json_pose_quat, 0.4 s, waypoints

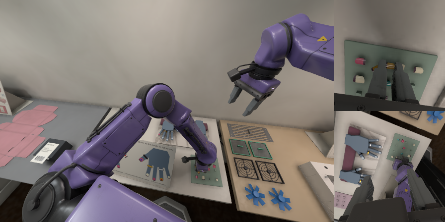R 498 -97 423, 0 0 -100, -71 -71 0, 60. L 378 -47 25, 0 0 -100, 96 28 0, 14. Base. Camera 124 32 705, 63 27 -73, 40 -92 0
{"right": {"position": [0.498, -0.097, 0.423], "rotation": [0.002, 0.924, -0.382, -0.002], "gripper": 0.060}, "left": {"position": [0.378, -0.047, 0.025], "rotation": [0.001, 0.601, 0.799, 0.001], "gripper": 0.014}, "base": [0.000, 0.000, 0.000]}

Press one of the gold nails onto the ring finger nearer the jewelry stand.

{"right": {"position": [0.498, -0.096, 0.423]}, "left": {"position": [0.378, -0.047, 0.059], "rotation": [0.001, 0.604, 0.797, 0.001], "gripper": 0.010}}
